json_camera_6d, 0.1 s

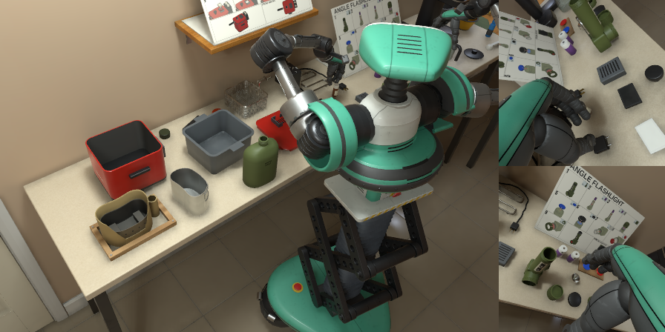R 700 -461 1598, -4 70 72, -44 -66 62, 96, tips 15 -12 123, 21 106 124, 4 106 125, -13 107 122, -28 104 102. L 324 -328 1700, -3 70 71, -73 47 -50, 19, tips 15 -30 124, 21 -64 126, 4 -64 125, -12 -64 122, -28 -66 109. Base. Camera 1985, 3 -70 -72
{"right": {"position": [0.700, -0.461, 1.598], "rotation": [-0.900, 0.290, -0.326, -0.435, -0.656, 0.616], "gripper": 0.096, "thumb": [0.015, -0.012, 0.123], "index": [0.021, 0.106, 0.124], "middle": [0.004, 0.106, 0.125], "ring": [-0.013, 0.107, 0.122], "little": [-0.028, 0.104, 0.102]}, "left": {"position": [0.324, -0.328, 1.700], "rotation": [0.684, 0.535, -0.496, -0.729, 0.471, -0.497], "gripper": 0.019, "thumb": [0.015, -0.030, 0.124], "index": [0.021, -0.064, 0.126], "middle": [0.004, -0.064, 0.125], "ring": [-0.012, -0.064, 0.122], "little": [-0.028, -0.066, 0.109]}, "base": [0.000, 0.000, 0.000]}

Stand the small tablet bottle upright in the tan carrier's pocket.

{"right": {"position": [0.699, -0.460, 1.596], "rotation": [-0.900, 0.292, -0.325, -0.436, -0.656, 0.616], "gripper": 0.096, "thumb": [0.015, -0.012, 0.123], "index": [0.021, 0.106, 0.124], "middle": [0.004, 0.106, 0.125], "ring": [-0.013, 0.107, 0.122], "little": [-0.028, 0.104, 0.102]}, "left": {"position": [0.323, -0.328, 1.699], "rotation": [0.684, 0.535, -0.496, -0.729, 0.473, -0.496], "gripper": 0.019, "thumb": [0.015, -0.030, 0.124], "index": [0.021, -0.065, 0.126], "middle": [0.004, -0.063, 0.125], "ring": [-0.012, -0.065, 0.122], "little": [-0.028, -0.066, 0.109]}, "base": [-0.001, -0.016, -0.019]}
